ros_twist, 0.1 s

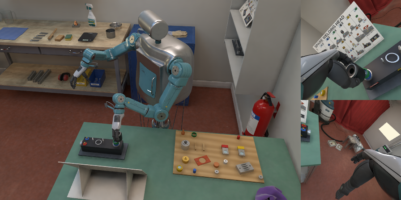R 472 -315 249, 0 0 -100, 100 0 0, 96, tips 15 -12 123, 21 106 124, 4 106 125. L 461 181 160, -1 0 -100, -60 -80 0, 45, tips 15 -18 124, 24 -77 125, 6 -78 125. Base. Camera 866 1157 1283, -43 -64 -64, -83 56 -1

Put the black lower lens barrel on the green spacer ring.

right_twist: {linear: {x: 0.000, y: 0.000, z: 0.000}, angular: {x: 0.00, y: 0.00, z: 0.00}}
right_gripper: {position: 0.096}
right_thumb: {thumb_x: 0.000, thumb_y: 0.000, thumb_z: 0.000}
right_index: {index_x: 0.000, index_y: 0.000, index_z: 0.000}
right_middle: {middle_x: 0.000, middle_y: 0.000, middle_z: 0.000}
left_twist: {linear: {x: 0.019, y: -0.012, z: -0.005}, angular: {x: 0.00, y: 0.00, z: 0.00}}
left_gripper: {position: 0.030}
left_thumb: {thumb_x: 0.000, thumb_y: 0.000, thumb_z: 0.000}
left_index: {index_x: 0.000, index_y: 0.000, index_z: 0.000}
left_middle: {middle_x: 0.000, middle_y: 0.000, middle_z: 0.000}
cmd_vel: {linear: {x: 0.000, y: 0.000}, angular: {z: 0.00}}
